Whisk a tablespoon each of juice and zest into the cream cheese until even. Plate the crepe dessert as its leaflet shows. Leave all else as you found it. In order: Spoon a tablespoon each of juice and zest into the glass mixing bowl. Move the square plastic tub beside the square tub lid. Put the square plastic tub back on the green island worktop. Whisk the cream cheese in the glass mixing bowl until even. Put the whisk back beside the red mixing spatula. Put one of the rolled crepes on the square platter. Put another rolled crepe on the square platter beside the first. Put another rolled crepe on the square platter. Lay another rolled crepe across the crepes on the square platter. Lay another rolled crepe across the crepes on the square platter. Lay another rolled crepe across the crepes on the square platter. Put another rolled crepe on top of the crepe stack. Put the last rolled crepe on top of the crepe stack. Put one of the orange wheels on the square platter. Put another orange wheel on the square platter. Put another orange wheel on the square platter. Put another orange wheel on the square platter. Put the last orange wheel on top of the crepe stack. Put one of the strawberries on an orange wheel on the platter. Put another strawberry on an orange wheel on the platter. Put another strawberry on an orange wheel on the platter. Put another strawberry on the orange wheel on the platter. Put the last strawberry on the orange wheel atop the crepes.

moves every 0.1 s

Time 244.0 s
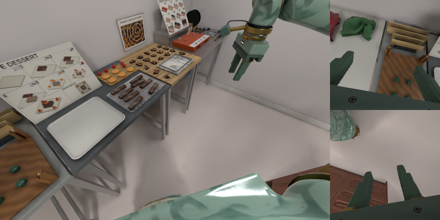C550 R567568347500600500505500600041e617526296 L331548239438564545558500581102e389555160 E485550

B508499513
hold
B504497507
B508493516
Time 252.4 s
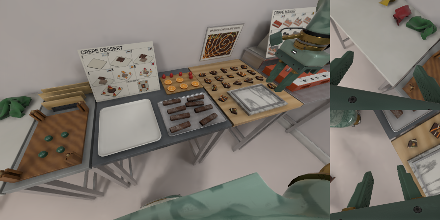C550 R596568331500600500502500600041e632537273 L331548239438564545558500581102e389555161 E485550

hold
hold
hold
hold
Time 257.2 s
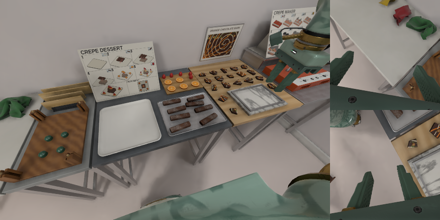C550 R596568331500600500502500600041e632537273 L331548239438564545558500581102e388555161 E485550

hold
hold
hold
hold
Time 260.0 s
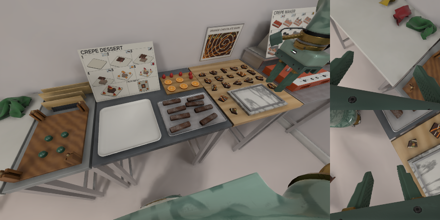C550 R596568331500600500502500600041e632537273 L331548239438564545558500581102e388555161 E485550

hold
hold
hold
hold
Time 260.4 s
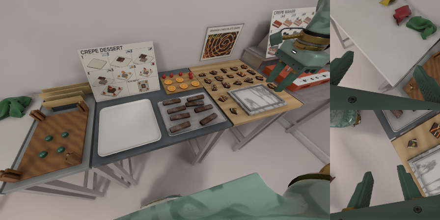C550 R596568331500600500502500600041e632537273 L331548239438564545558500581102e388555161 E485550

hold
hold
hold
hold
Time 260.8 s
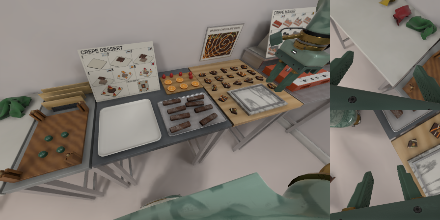C550 R596568331500600500502500600041e632537273 L331548239438564545558500581102e388555161 E485550

hold
hold
hold
hold
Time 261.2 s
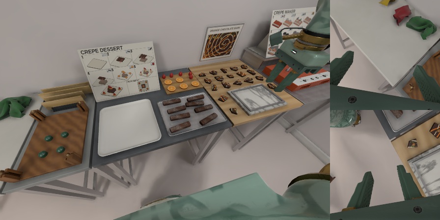C550 R596568331500600500502500600041e632537273 L331548239438564545558500581102e389555161 E485550

hold
hold
R489506504500499500500
R477514509500497500500
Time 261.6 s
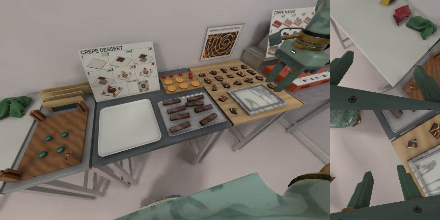C550 R595569332500600500502500600041e632536274 L331548239438564545558500581102e388555161 E485550

R463524514499496500500
R453530517500496500500
R447534519500495500500
R446534519500495500500
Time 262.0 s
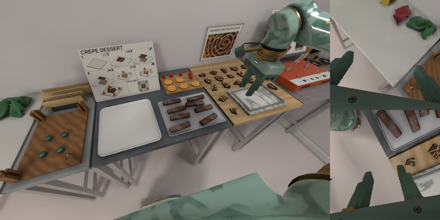C550 R577580339501600499495501600041e625533286 L331548239438564545558500581102e389555161 E485550

R445534520500495501500
R445534520501495501500e465500540
R445534520501495501500
R446534520501495501500
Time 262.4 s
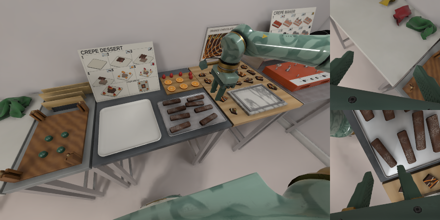C550 R554595348501600499488501599041e611533303 L331548239438564545558500581102e389555161 E485550

R446535520501495501500
R446534520501495501500
R447533520501495501500
R448532519501496500500
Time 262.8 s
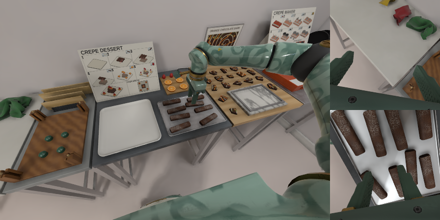C550 R532609356500600499481501598041e591540317 L331548239438564544558500581102e389555161 E485550

R457527516501496500500
R468520512
R483510507501498501500
R494503502
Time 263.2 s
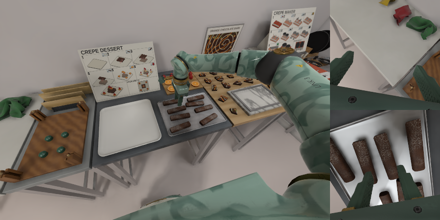C550 R519618361501600499477502597041e577545322 L331548239438564544558500581102e389555160 E485550

hold
hold
hold
hold
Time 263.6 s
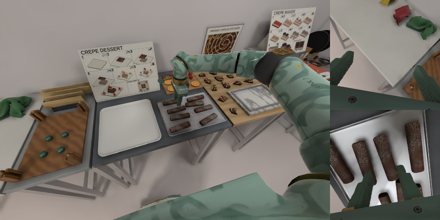C550 R518618361500600499477501597041e576545322 L331548239438564545558500581102e389555161 E485550

hold
hold
hold
B503500501
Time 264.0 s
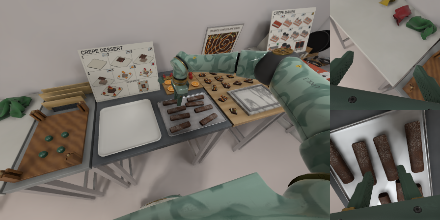C550 R518618361500600499477501597041e576545322 L331548239438564545558500581102e389555161 E485550

B509501504
R500500501 B516502507
B522502509
B525502509
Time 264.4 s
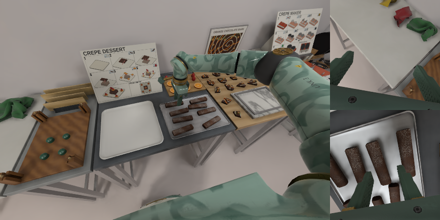C550 R518618362500600499477501597041e576545324 L331548239438564545558500581102e388556162 E485550

B524502509
B519502508
B512501505
hold
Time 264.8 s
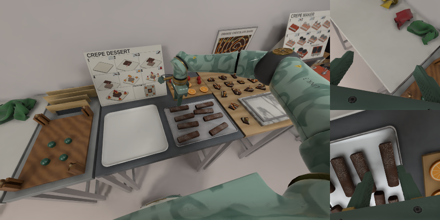C550 R518618361500600499477501597041e577545321 L331548239438564544558500581102e389555160 E485550

hold
hold
hold
hold
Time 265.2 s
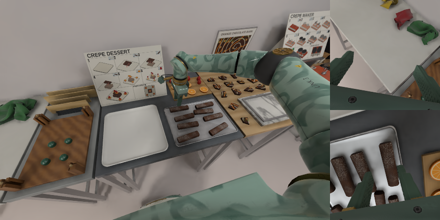C550 R518618362500600499477501597041e576545322 L331548239438564545558500581102e389556161 E485550

hold
hold
hold
hold
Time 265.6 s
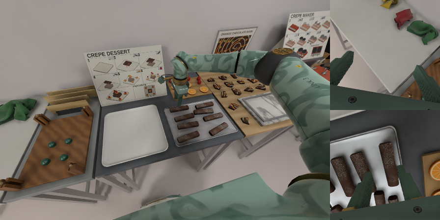C550 R518618362500600499477501597041e576545322 L331548239438564545558500581102e389556161 E485550

hold
hold
hold
hold
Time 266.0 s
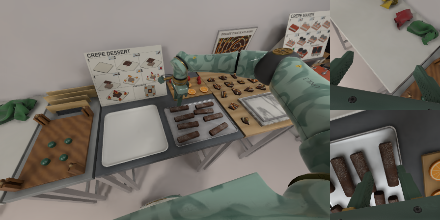C550 R518618361500600499477501597041e576545322 L331548239438564545558500581102e389555161 E485550

hold
hold
hold
hold
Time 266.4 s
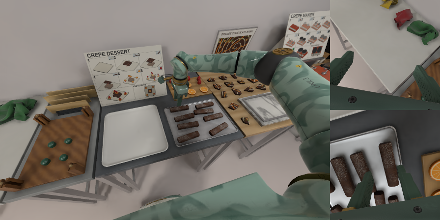C550 R518618361500600499477501597041e576545322 L331548239438564545558500581102e389555161 E485550

hold
hold
hold
hold
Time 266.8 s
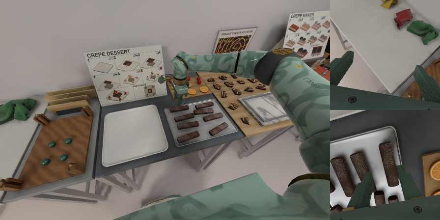C550 R518618361500600499477501597041e576545322 L331548239438564545558500581102e389555161 E485550

hold
hold
hold
hold
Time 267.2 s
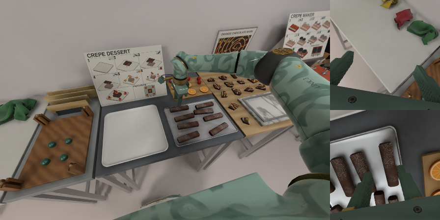C550 R518618361500600499477501597041e576545322 L331548239438564545558500581102e389555161 E485550

hold
hold
hold
hold
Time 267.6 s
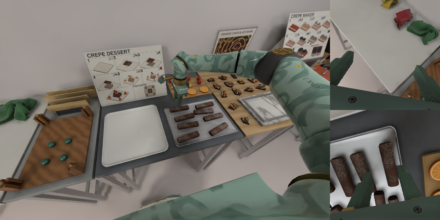C550 R518618361500600499477501597041e576545322 L331548239438564545558500581102e389555161 E485550

hold
hold
hold
hold
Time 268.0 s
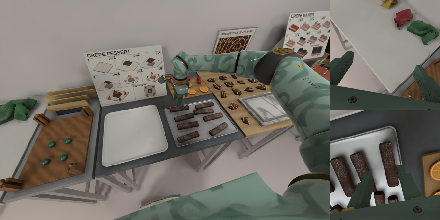C550 R518618361500600499477501597041e576545322 L331548239438564545558500581102e389555161 E485550

hold
hold
hold
hold
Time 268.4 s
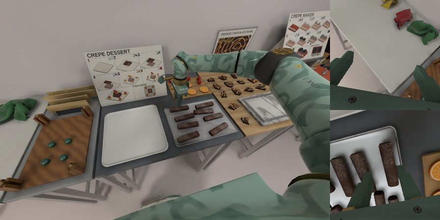C550 R518618361500600499477501597041e576545322 L331548239438564545558500581102e389555161 E485550

hold
hold
hold
hold
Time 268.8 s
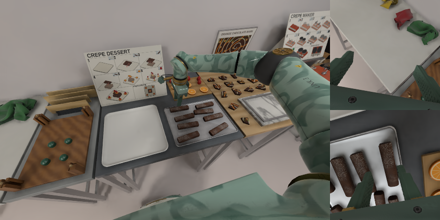C550 R518618361500600499477501597041e576545322 L331548239438564545558500581102e389555161 E485550

hold
hold
hold
hold
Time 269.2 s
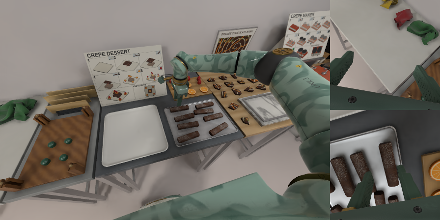C550 R518618361500600499477501597041e576545322 L331548239438564545558500581102e389555161 E485550

hold
hold
hold
hold
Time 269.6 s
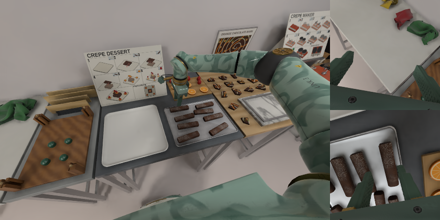C550 R518618361500600499477501597041e576545322 L331548239438564545558500581102e389555161 E485550

hold
hold
hold
hold
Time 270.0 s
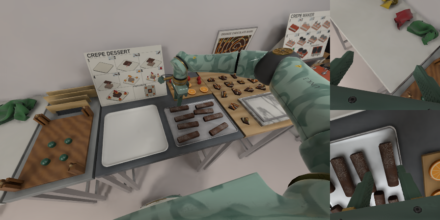C550 R518618361500600499477501597041e576545322 L331548239438564545558500581102e389555161 E485550

hold
hold
hold
hold
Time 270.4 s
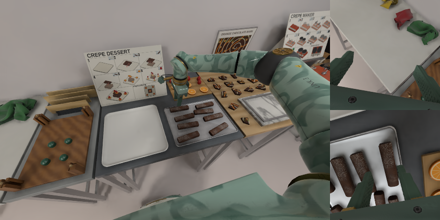C550 R518618361500600499477501597041e576545322 L331548239438564545558500581102e389555161 E485550

hold
hold
hold
hold
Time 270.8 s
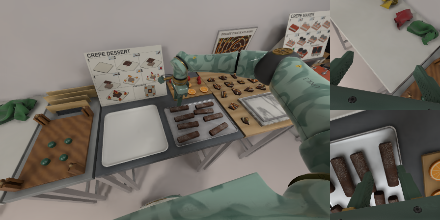C550 R518618361500600499477501597041e576545322 L331548239438564545558500581102e389555161 E485550

hold
hold
hold
hold
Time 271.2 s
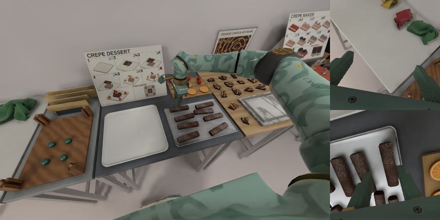C550 R518618361500600499477501597041e576545322 L331548239438564545558500581102e389555161 E485550

hold
hold
hold
hold
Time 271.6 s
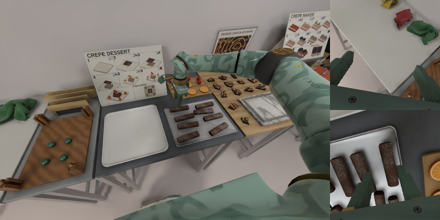C550 R518618361500600499477501597041e576545322 L331548239438564545558500581102e389555161 E485550

hold
hold
hold
hold
